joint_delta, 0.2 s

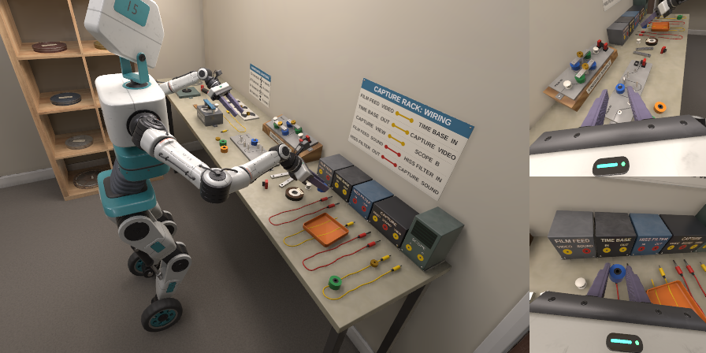R joints 62 68 -66 94 -139 52 53, 647 -470 84, 75 -20 -63, -25 -97 1, 36. L joints 48 50 -34 105 89 -64 157, 551 139 163, 41 -71 -58, -87 -50 0, 45. Torso joints 350. Base. Camera -90 -1221 818, 43 70 -57, 87 -48 7

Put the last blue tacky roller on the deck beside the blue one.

R518521469547547450445464 L502499500499500499500500 T499
